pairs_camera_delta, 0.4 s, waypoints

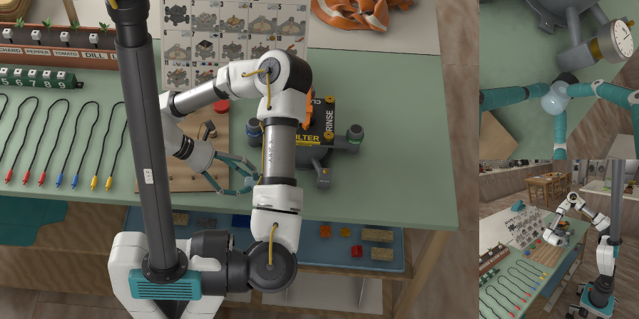R 28 55 1641, 77 39 51, 29 50 -81, 25, tips 0 -19 199, 14 9 197, -17 12 199. Base. Camera 1411, -2 -57 -82

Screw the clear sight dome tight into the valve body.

position x=+0 y=-7 z=-9 grip=-14 thumb thumb_x=+0 thumb_y=+8 thumb_z=-2 index index_x=-3 index_y=-1 index_z=+0 middle middle_x=+9 middle_y=-11 middle_z=-4 | base forward=+0 left=+0 turn_left=+0.0
